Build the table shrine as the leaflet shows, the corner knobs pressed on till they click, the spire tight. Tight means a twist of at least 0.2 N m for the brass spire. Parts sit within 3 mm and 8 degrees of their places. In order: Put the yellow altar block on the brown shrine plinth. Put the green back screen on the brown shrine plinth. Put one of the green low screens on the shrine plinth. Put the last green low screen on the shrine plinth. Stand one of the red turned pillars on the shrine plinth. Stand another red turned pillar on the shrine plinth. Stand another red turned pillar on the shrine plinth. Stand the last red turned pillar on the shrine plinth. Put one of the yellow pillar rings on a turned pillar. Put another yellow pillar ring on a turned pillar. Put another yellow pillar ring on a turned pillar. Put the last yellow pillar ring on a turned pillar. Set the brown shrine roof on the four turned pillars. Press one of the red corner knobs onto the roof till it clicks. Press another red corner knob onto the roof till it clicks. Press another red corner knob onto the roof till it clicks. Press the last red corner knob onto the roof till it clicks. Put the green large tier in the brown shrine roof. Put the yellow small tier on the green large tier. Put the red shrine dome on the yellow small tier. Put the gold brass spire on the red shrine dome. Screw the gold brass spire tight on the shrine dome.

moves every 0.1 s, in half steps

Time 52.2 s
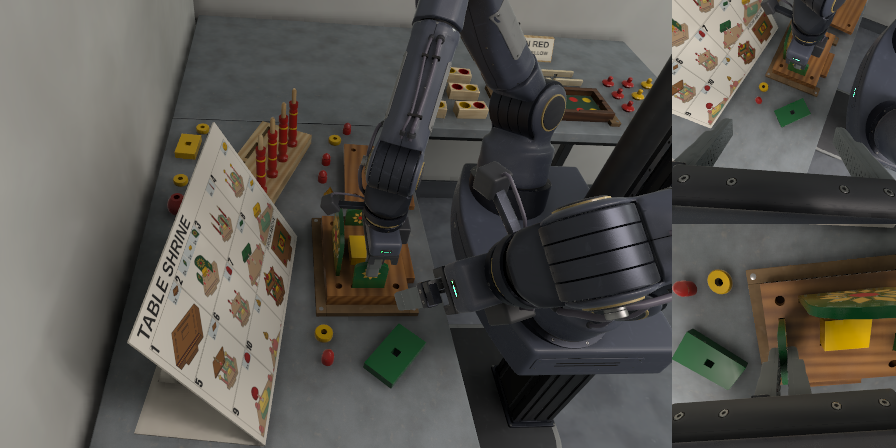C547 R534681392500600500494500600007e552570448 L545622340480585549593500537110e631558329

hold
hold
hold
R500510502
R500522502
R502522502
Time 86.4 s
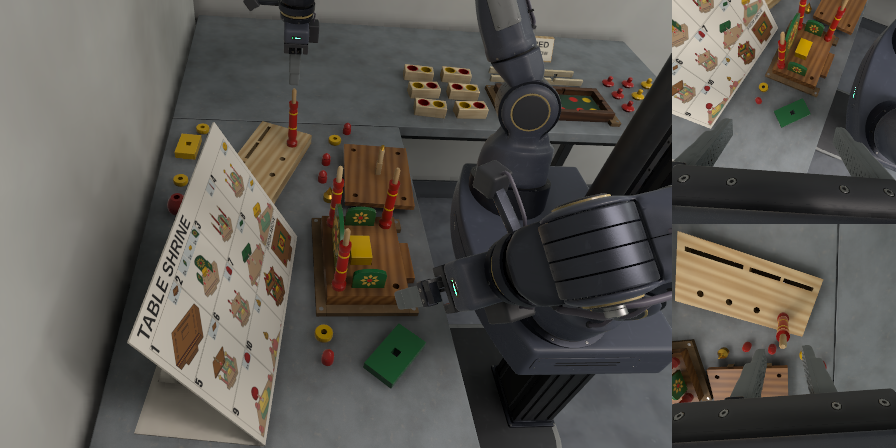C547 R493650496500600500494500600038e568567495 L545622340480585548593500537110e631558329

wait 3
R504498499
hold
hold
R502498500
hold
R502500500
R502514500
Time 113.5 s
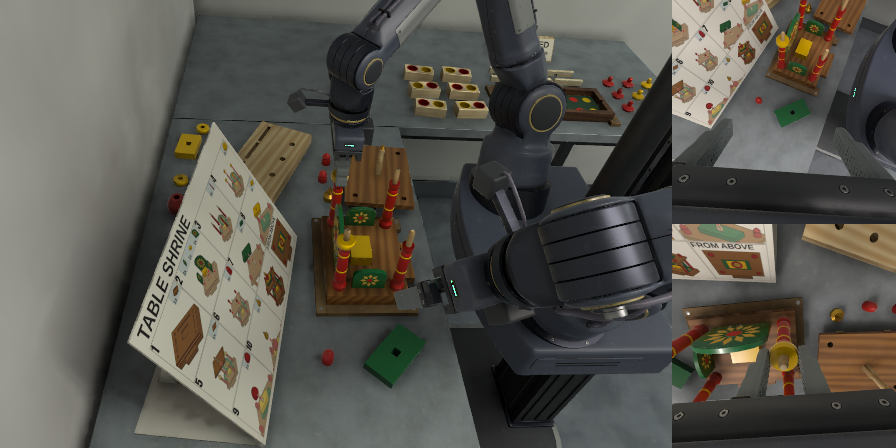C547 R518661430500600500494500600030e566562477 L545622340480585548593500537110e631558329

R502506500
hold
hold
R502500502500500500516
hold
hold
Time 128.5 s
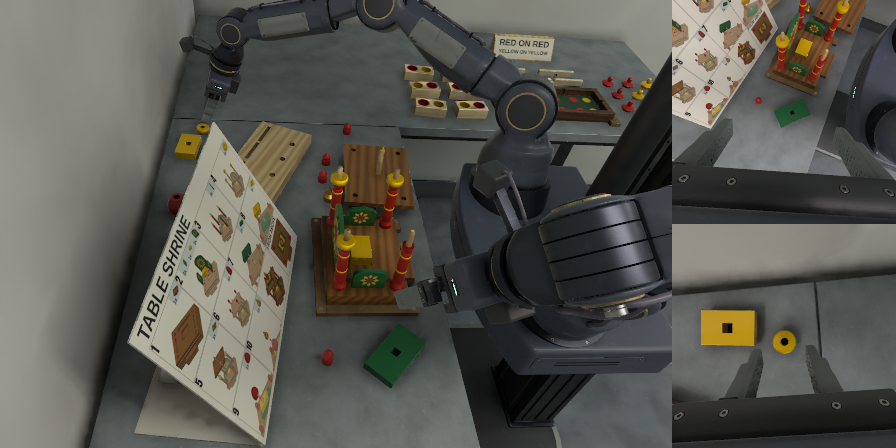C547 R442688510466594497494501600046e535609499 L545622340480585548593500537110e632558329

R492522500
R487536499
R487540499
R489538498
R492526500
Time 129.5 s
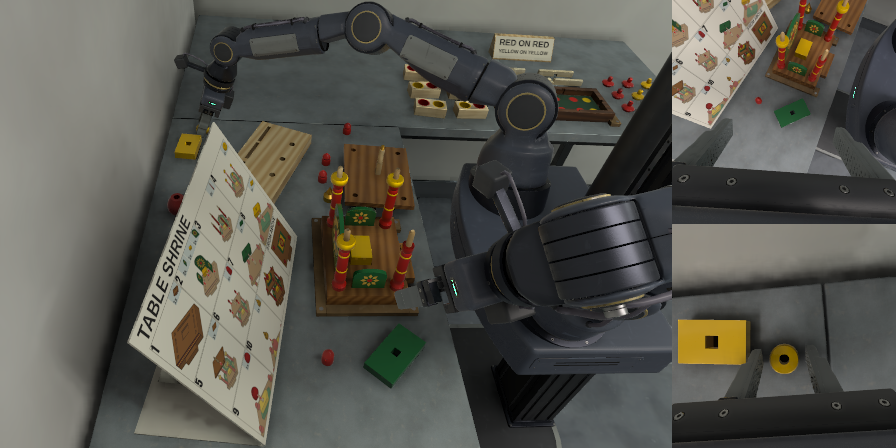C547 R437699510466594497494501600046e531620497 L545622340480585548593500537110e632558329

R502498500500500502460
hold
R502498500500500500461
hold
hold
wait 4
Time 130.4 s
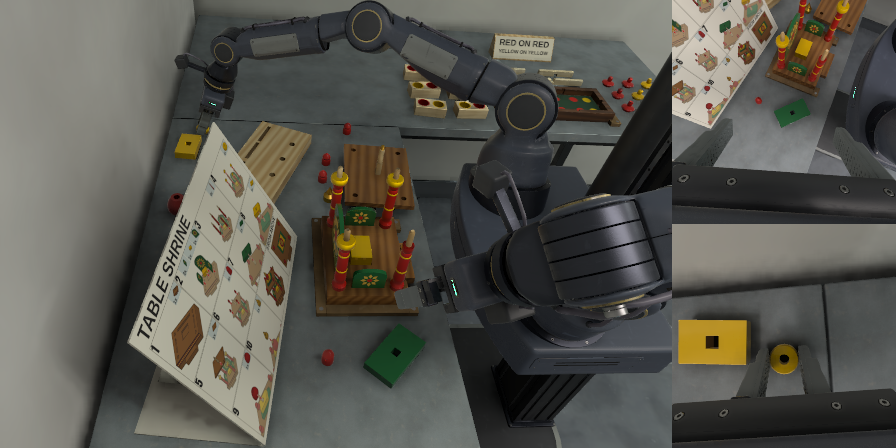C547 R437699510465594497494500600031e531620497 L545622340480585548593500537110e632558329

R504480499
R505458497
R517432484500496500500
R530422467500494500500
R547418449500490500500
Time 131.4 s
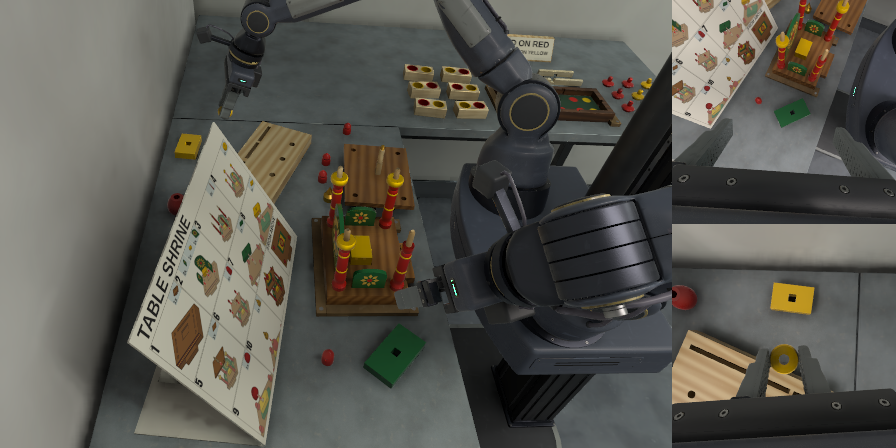C547 R455672491465594494482500598031e549583496 L545622340481585548593500537110e631558329

R572458422500484498500
R575458419500482498500
R574460421500482500500
R574462421500484500500
R575466419500482498500
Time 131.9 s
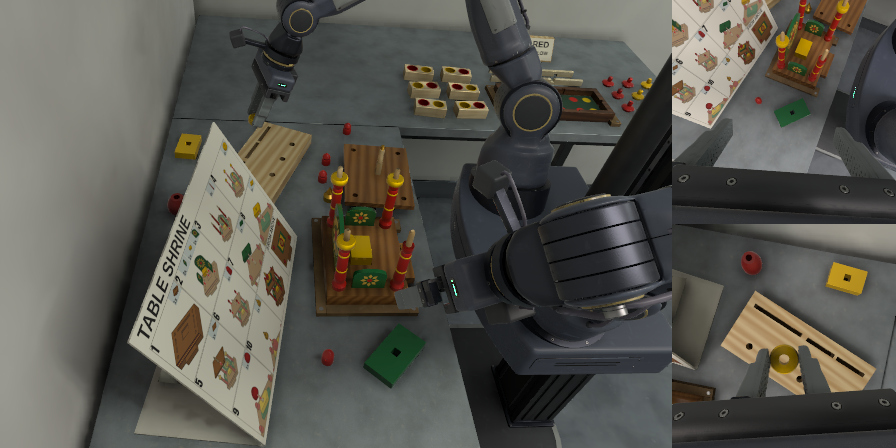C547 R477660468467594489466499594031e563568493 L545622340481585548593500537110e631558329

R575468419500482498500
R575470419498482500500
R577470417498482500500
R575472419500482498500
R577472419500482498500
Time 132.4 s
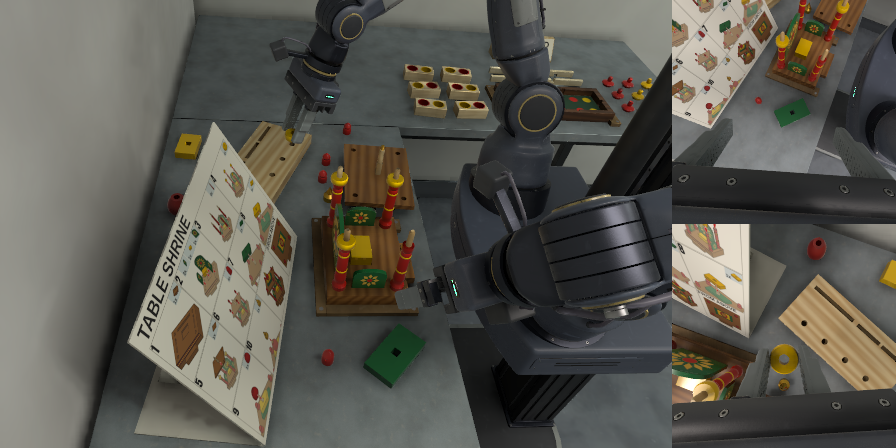C547 R496652446470594483451500587031e575560489 L545622340480585548593500537110e631558329

R579474416500482500500
R577476419500482500500
R577478417500482500500
R579482416500484498500
R579484416500484498500
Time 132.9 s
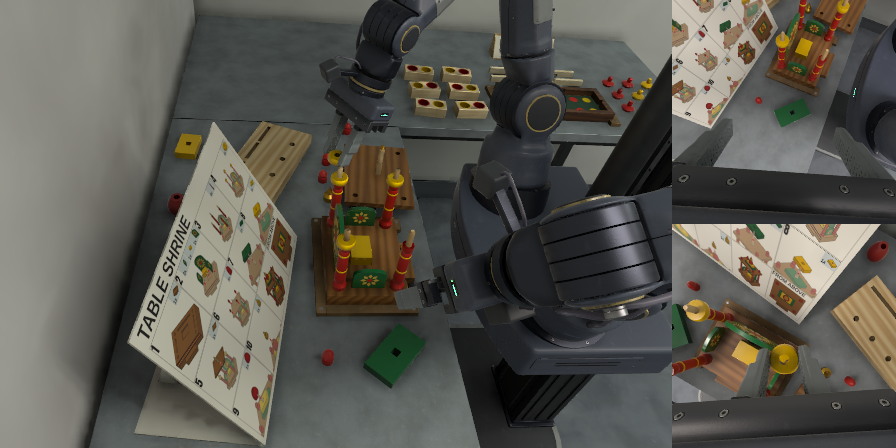C547 R517646424473594479437499578031e583556485 L545622340480585548593500537110e631558329

R579486418500484500500
R579488418498486500500
R581490416498488500500
R577498419500488498500
R574506421500490498500
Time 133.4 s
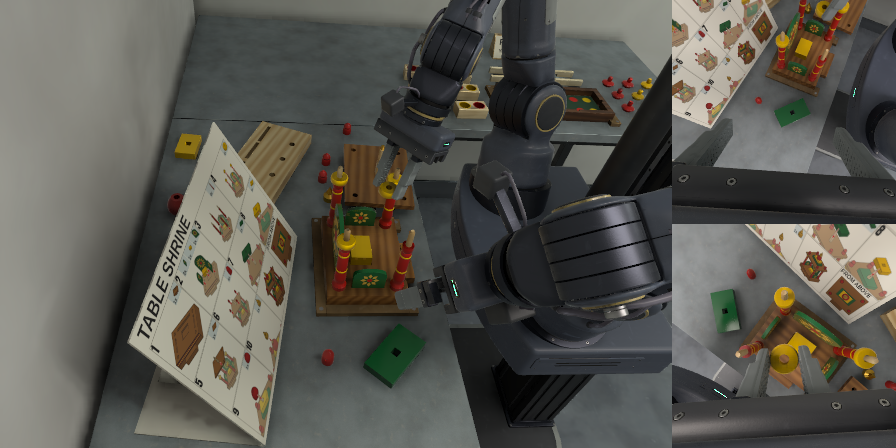C547 R538644402476594476428499570031e583555479 L545622340480585548593500537110e631558329

R557516439500492500500
R542526459498494500500
R524532479
R509530494
R502520500
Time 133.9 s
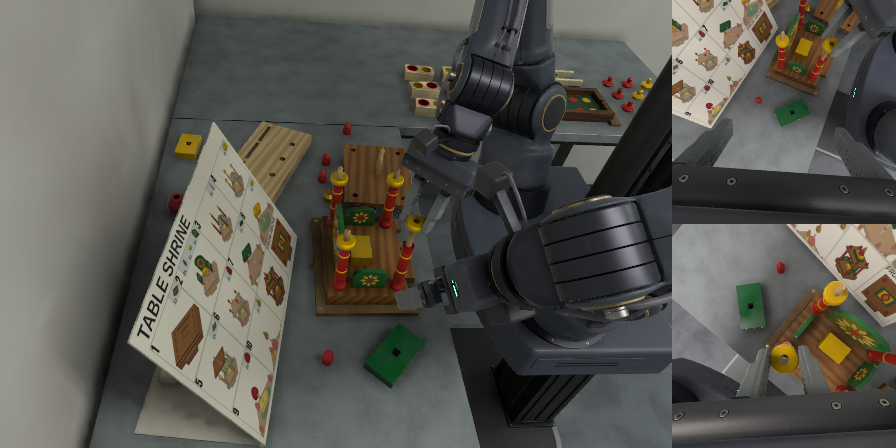C547 R547651392477594474425500566031e578555471 L545622340480585548593500537110e631558329

hold
hold
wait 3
R501498504
R499500504
R501500504
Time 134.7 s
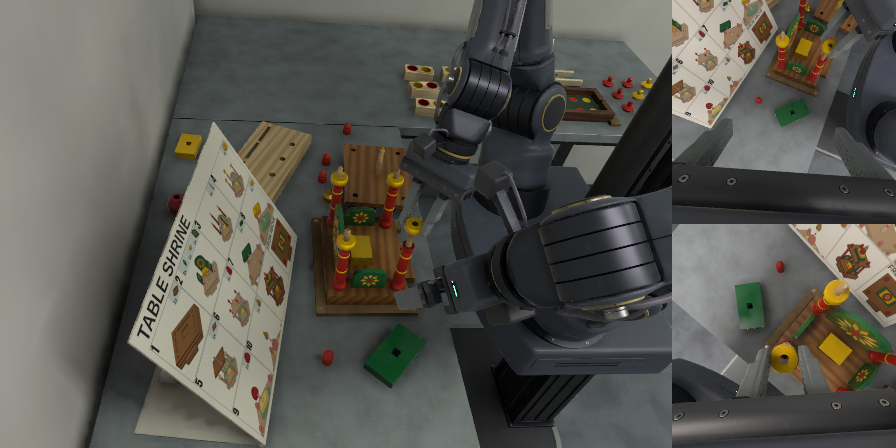C547 R547652392477594474425500566031e578555471 L545622340480585549593500537110e631558329

hold
hold
R502500500
R500502500
R500504500
R502506500
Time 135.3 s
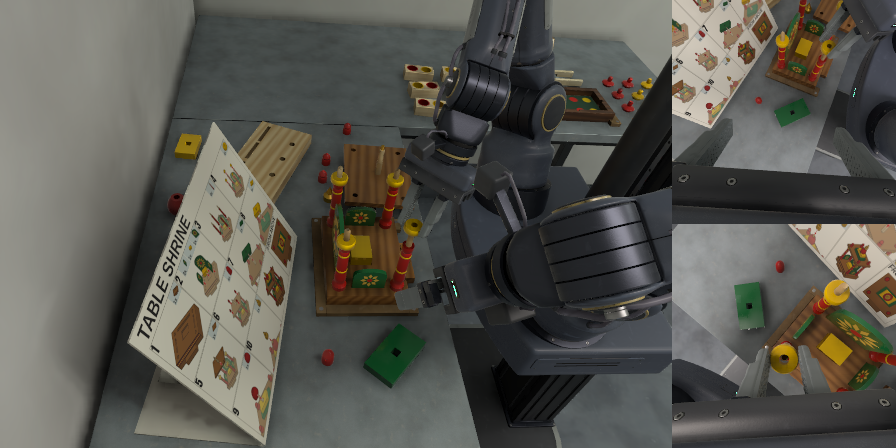C547 R547652392477594474425500567031e577555471 L545622340480585548593500537110e631558329

R502510502
R502514502
R502526502
R502536502
R500534502
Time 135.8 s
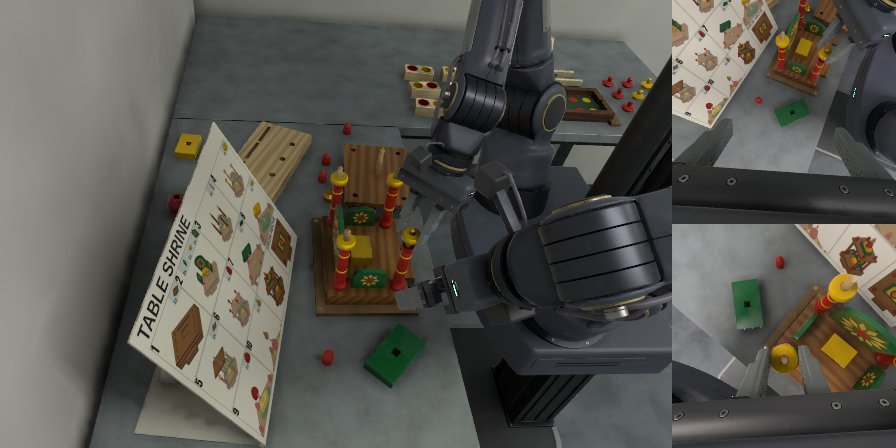C547 R547658392477594474425500567031e575556467 L545622340480585548593500537110e631558329

R500522502e483506489
R502512502
hold
hold
hold
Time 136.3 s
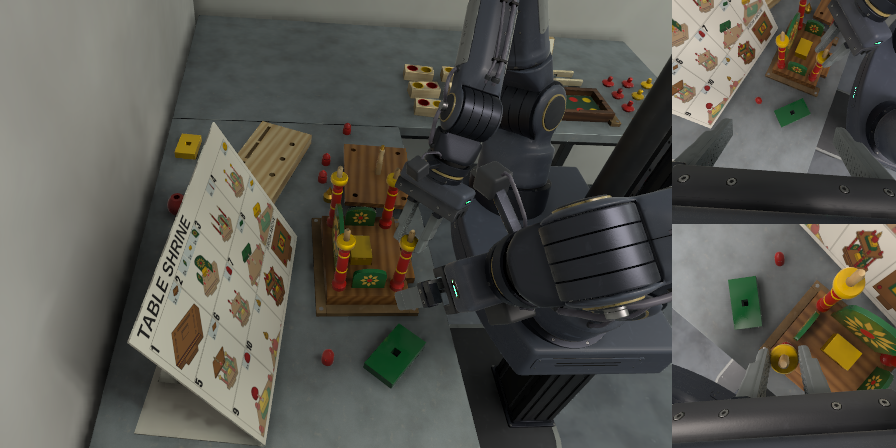C547 R547661392477594474425500566031e573556466 L545622340480585549593500537110e631558329

R502500502502500500515
hold
hold
hold
R501500504
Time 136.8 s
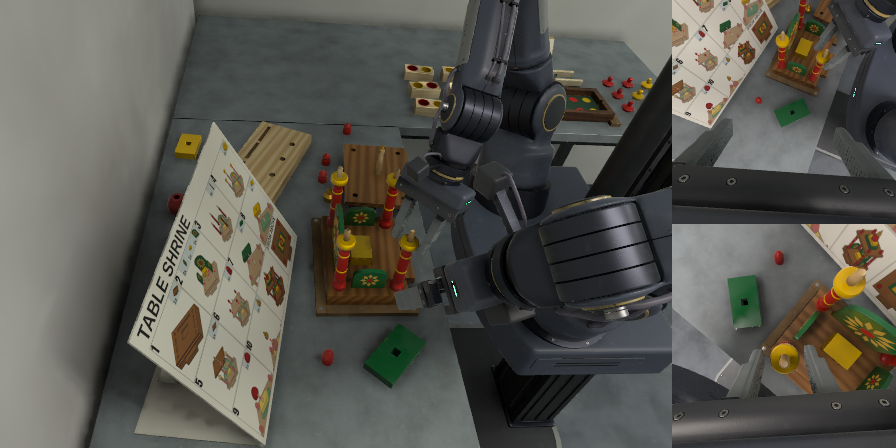C547 R547661392477594475425500566046e573557466 L545622340480585549593500537110e631558329

hold
R503490504500500500484
R507476507500498500500
R511462522500496500500
R511454543502492498500
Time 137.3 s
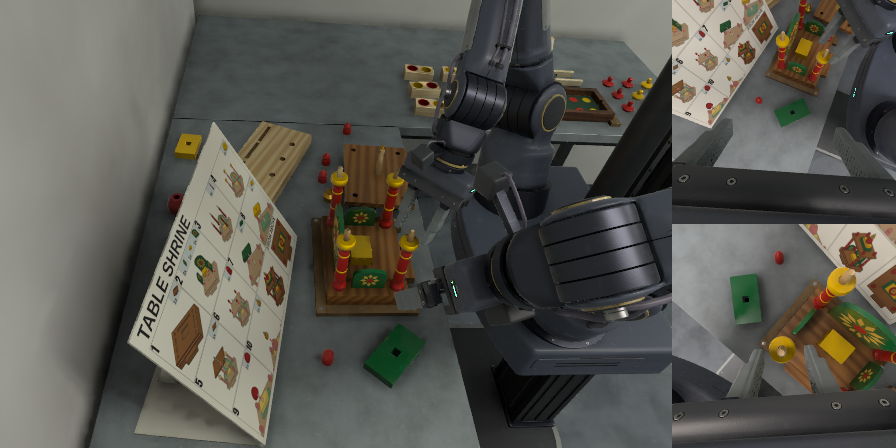C547 R548656395478594475424500565036e576556470 L545622340480585549593500537110e631558329

R510454567505486495500
R506462589507480494500
R500474600509476494500
R498484607511474494500
R498492607513472493500
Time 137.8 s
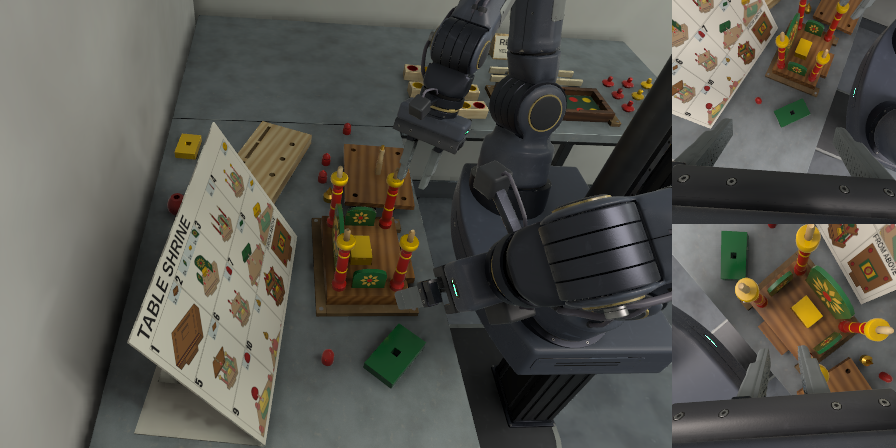C547 R548649416486596478414500551030e593555487 L545622340480585549593500537110e631558329

R496498611515468493500
R494502608515468493500
R493508612517468494500
R492512610516468497500
R490518610516468497500
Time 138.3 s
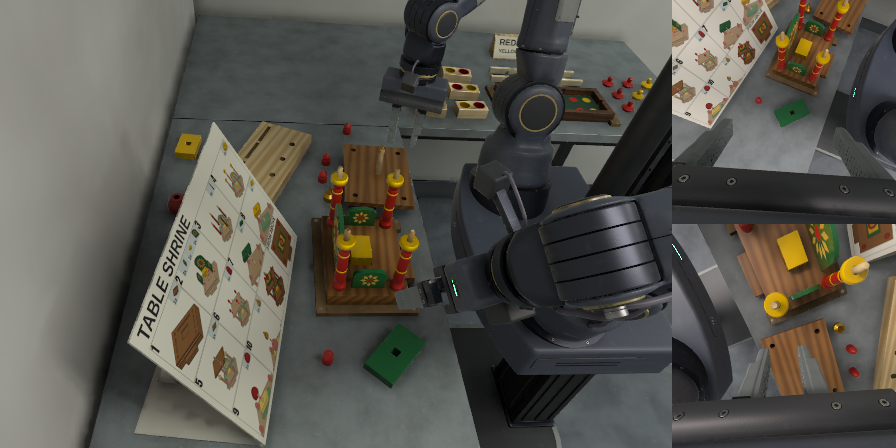C547 R546650448497599489402500522030e606555490 L545622340480585549593500537110e631558329

R489524606516472497500
R489534602514474497500
R490542592512478500500
R491552577510482500500
R494550548508488500500
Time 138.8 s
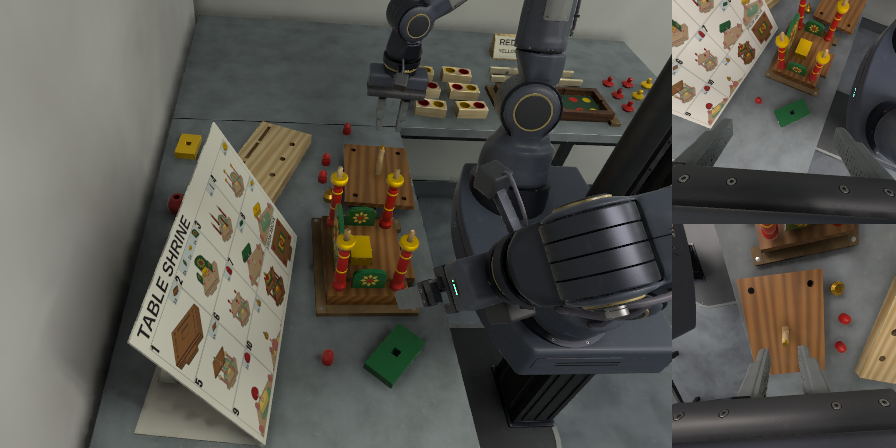C547 R543661471500600498400500502030e603555490 L545622340480585548593500537110e631558329

R498542521504492501500
R501528506
hold
hold
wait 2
R500500500
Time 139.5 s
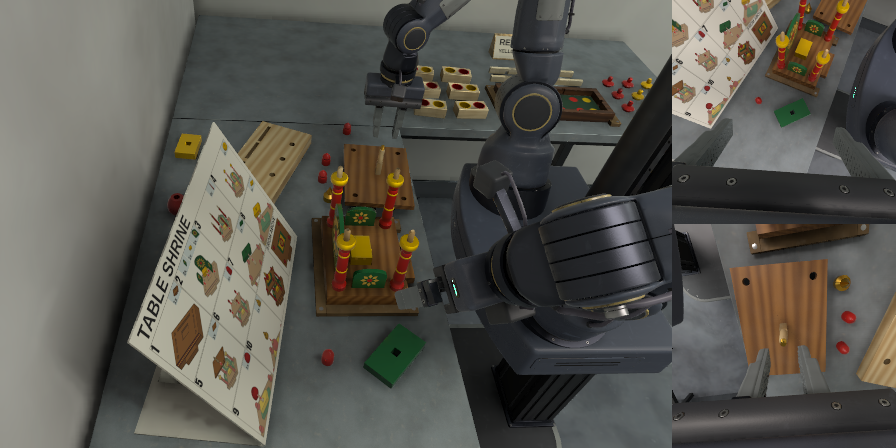C547 R543666472500600500400500500030e599555491 L545622340480585548593500537110e631558329

hold
R502500500
hold
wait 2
R502514500
R502530500
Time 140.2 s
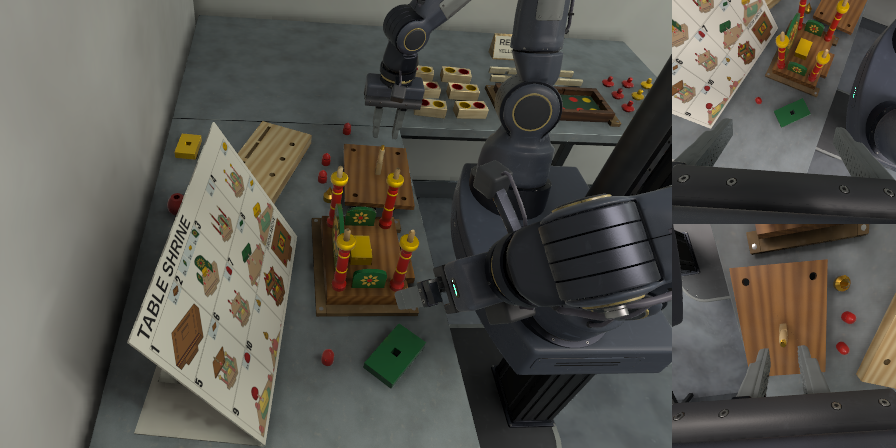C547 R543667472500600500400500500030e598555491 L545622340480585548593500537110e631558329

R502542500
R502548502500502500500
R504554501
R502554500
R500552500
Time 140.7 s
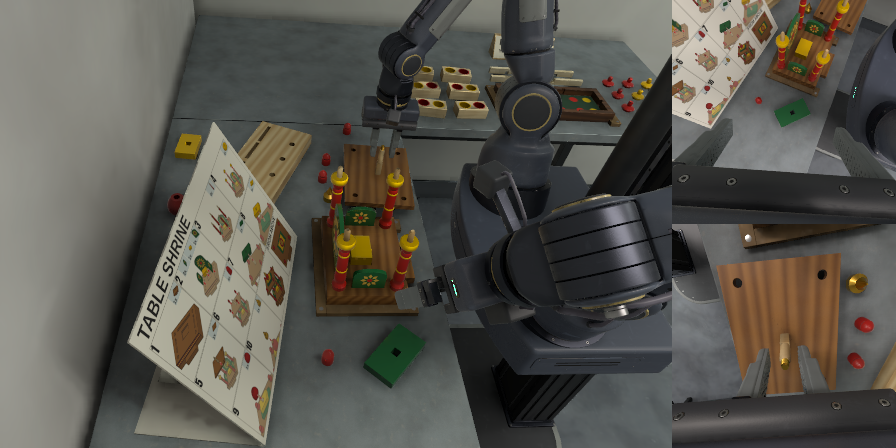C547 R544679472500600500400500500030e585559493 L545622340480585548593500537110e631558329

R500550500
R502542502
R502530502
R502514500
R502504500
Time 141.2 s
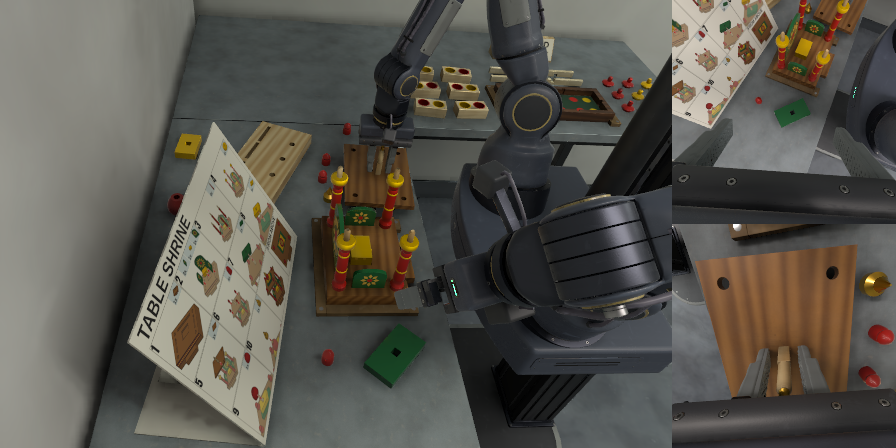C547 R543690472500600500400500500030e574563494 L545622340480585548593500537110e631558329

hold
R502498500500500500470
R500498500
hold
hold
hold
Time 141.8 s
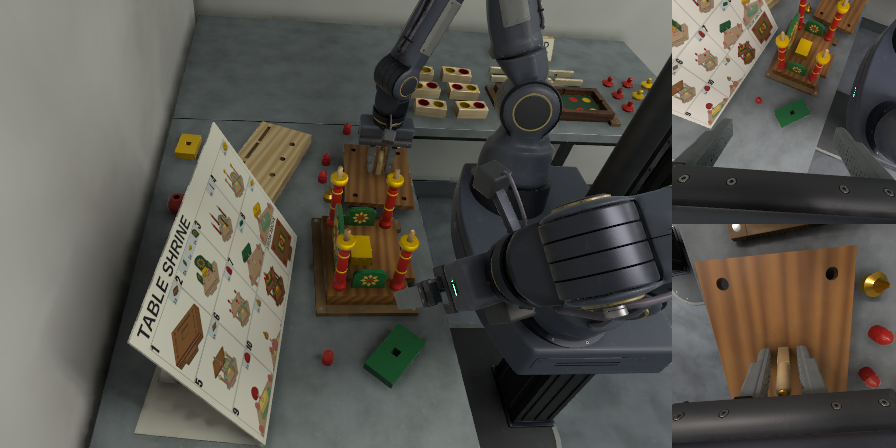C547 R543690472500600500400500500027e574563494 L545622340480585548593500537110e631558329

hold
hold
hold
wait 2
R502482502
R502460500
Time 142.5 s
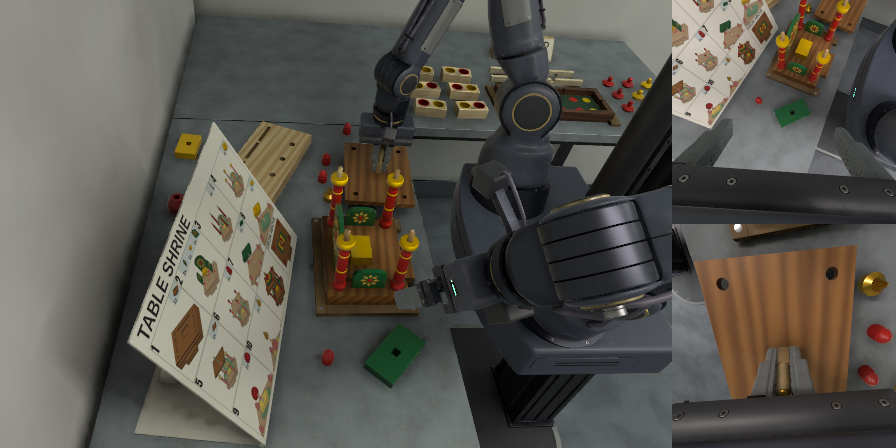C547 R543689472500600500400500500011e576562494 L545622340480585548593500537110e631558329

R502432500
R502410500
R502396498
R500390492500498502500
R497392478
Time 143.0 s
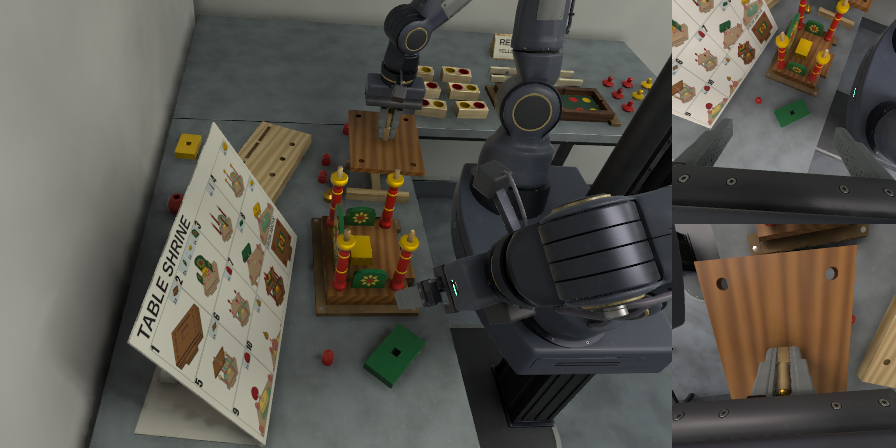C547 R543663471499600500400499500011e599555491 L545622340480585548593500537110e631558329

R495398464500498500500
R491406445
R487416429500498500500
R485430415500496500500
R484442405500496500500
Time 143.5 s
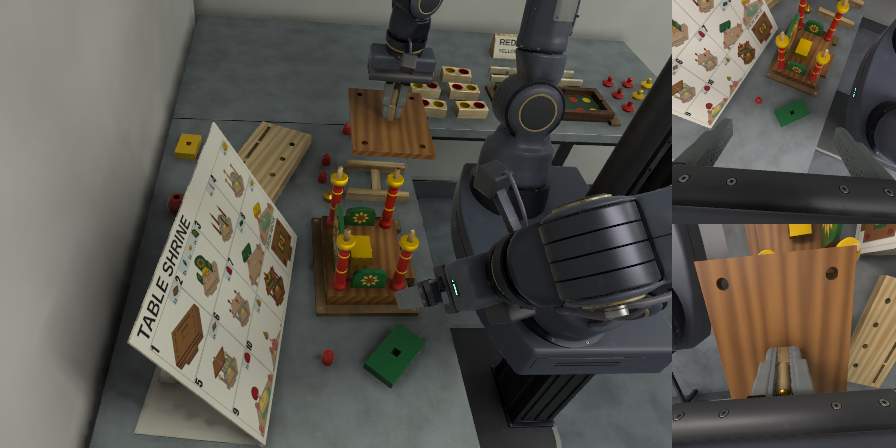C547 R541642456500600500400500498011e605555490 L545622340480585548593500537110e631558329

R484456401500496500500
R483466397
R482480395498498500500
R482490393498496500500
R482506395
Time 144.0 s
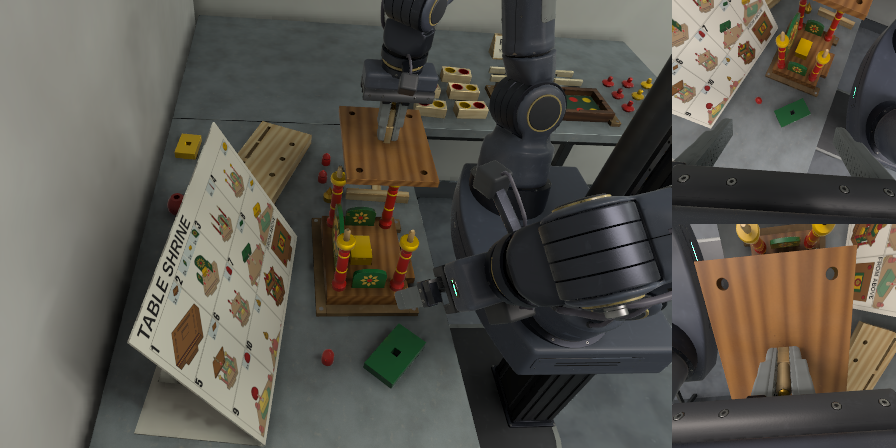C547 R535635425500600500400500494011e585556486 L545622340480585548593500537110e631558329

R484520403500498500500
R489536425500498500500
R492548451
R497546478
R501536496
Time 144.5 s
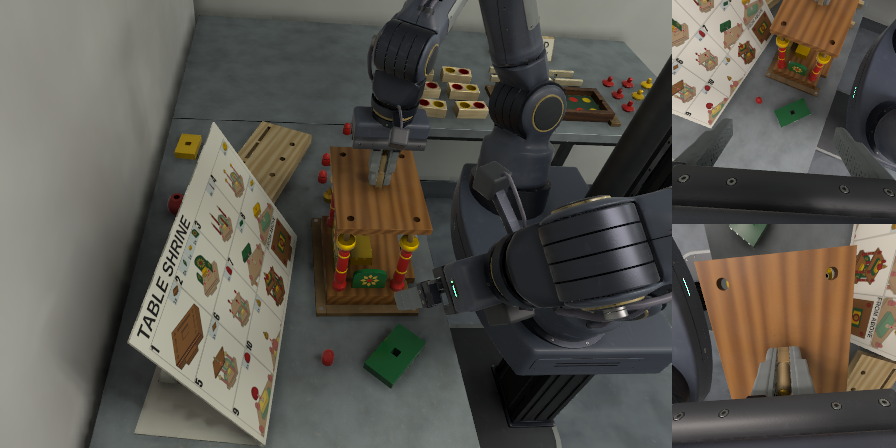C547 R533646411500600501400500494011e568560475 L545622340480585548593500537110e631558329

R502518502
hold
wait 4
R503496504
hold
hold
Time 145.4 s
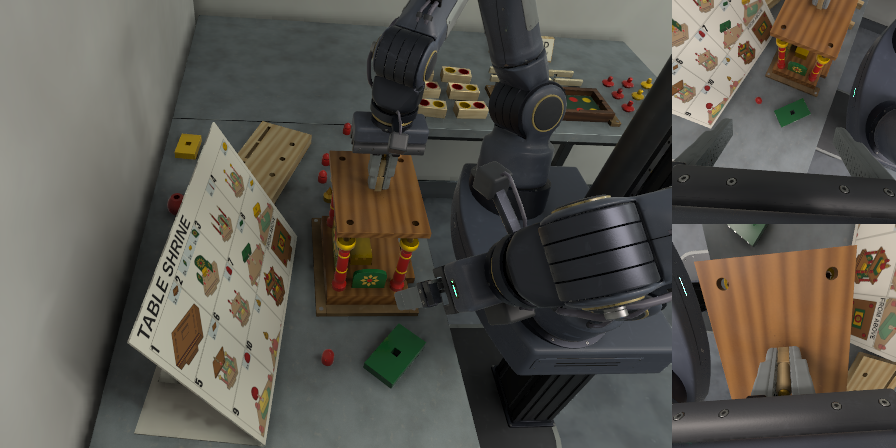C547 R533647411500600501400500494011e568560475 L545622340480585549593500537110e631558329

hold
R500500502
R500504502
R500508502
R502510502
R502508502
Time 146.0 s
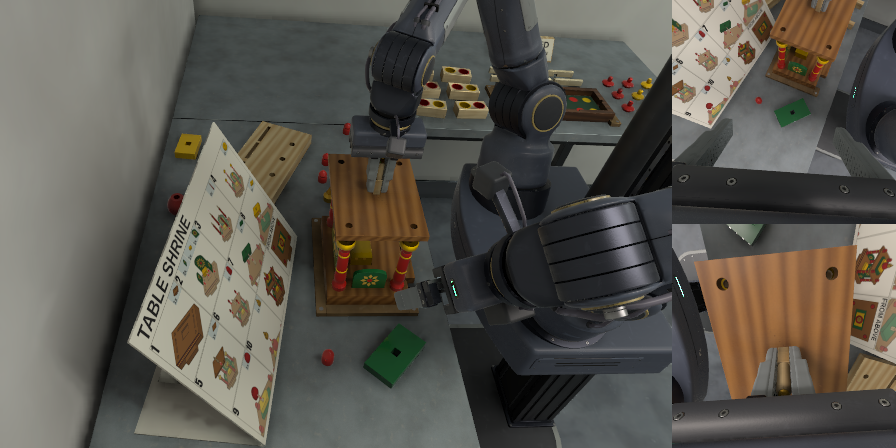C547 R533649411500600501400500493011e567560475 L545622340480585548593500537110e631558329

R502506502
R502502502
R502500502
hold
hold
R502510502
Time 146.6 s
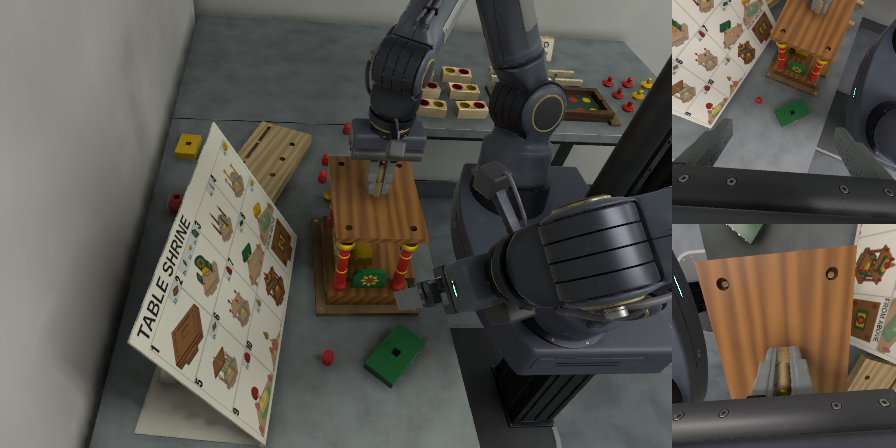C547 R533650411500600501400500493011e566561474 L545622340480585548593500537110e631558329

R502520502
R502520502
R502512502
R502506502
hold
